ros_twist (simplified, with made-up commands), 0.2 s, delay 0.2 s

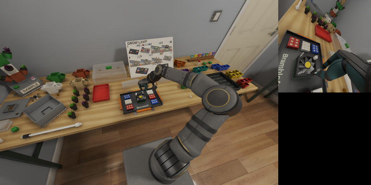R 492 -18 76, 0 0 -100, 64 77 0, 3, tips 14 26 105, 14 45 106, 6 38 53. Base. Camera 16 137 604, 65 -18 -74, -26 -96 0

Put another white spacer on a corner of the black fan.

twist: {linear: {x: 0.004, y: -0.002, z: -0.049}, angular: {x: 0.00, y: 0.00, z: 0.00}}
gripper: {position: 0.000}
thumb: {thumb_x: 0.000, thumb_y: 0.000, thumb_z: 0.000}
index: {index_x: 0.000, index_y: 0.000, index_z: 0.000}
middle: {middle_x: 0.000, middle_y: 0.000, middle_z: 0.000}
cmd_vel: {linear: {x: 0.000, y: 0.000}, angular: {z: 0.00}}
